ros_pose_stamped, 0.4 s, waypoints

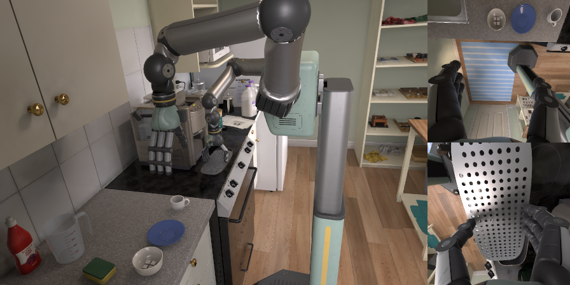R 441 -176 88, 1 -1 -100, 100 -1 1, 87, tips 0 -53 146, 23 52 147, 0 52 147, -23 52 147. L 319 465 441, 0 0 -100, 0 -100 0, 126, tips 0 76 145, 23 -74 147, 0 -74 147, -23 -74 147. Base. Camera -53 1098 790, 33 -85 -41, -94 -33 -9
right_pose: {position: {x: 0.4411, y: -0.1763, z: 0.0878}, orientation: {x: 0.709, y: 0.705, z: -0.001, w: 0.007}}
right_gripper: {position: 0.0872}
right_thumb: {thumb_x: 0.0000, thumb_y: -0.0527, thumb_z: 0.1464}
right_index: {index_x: 0.0230, index_y: 0.0521, index_z: 0.1469}
right_middle: {middle_x: 0.0000, middle_y: 0.0522, middle_z: 0.1471}
right_ring: {ring_x: -0.0230, ring_y: 0.0522, ring_z: 0.1474}
left_pose: {position: {x: 0.3186, y: 0.4651, z: 0.4407}, orientation: {x: -1.000, y: 0.000, z: 0.001, w: 0.001}}
left_gripper: {position: 0.1261}
left_thumb: {thumb_x: 0.0000, thumb_y: 0.0757, thumb_z: 0.1449}
left_index: {index_x: 0.0230, index_y: -0.0741, index_z: 0.1465}
left_middle: {middle_x: 0.0000, middle_y: -0.0741, middle_z: 0.1465}
left_ring: {ring_x: -0.0230, ring_y: -0.0741, ring_z: 0.1465}
base: {forward: 0.0000, left: 0.0000, turn_left: 0.000}

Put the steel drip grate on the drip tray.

right_pose: {position: {x: 0.4668, y: -0.2666, z: 0.0851}, orientation: {x: 0.711, y: 0.703, z: -0.006, w: 0.003}}
right_gripper: {position: 0.0721}
right_thumb: {thumb_x: 0.0000, thumb_y: -0.0245, thumb_z: 0.1438}
right_index: {index_x: 0.0230, index_y: 0.0369, index_z: 0.1470}
right_middle: {middle_x: 0.0000, middle_y: 0.0368, middle_z: 0.1472}
right_ring: {ring_x: -0.0230, ring_y: 0.0379, ring_z: 0.1476}
left_pose: {position: {x: 0.3187, y: 0.4661, z: 0.4400}, orientation: {x: -1.000, y: 0.000, z: 0.001, w: 0.001}}
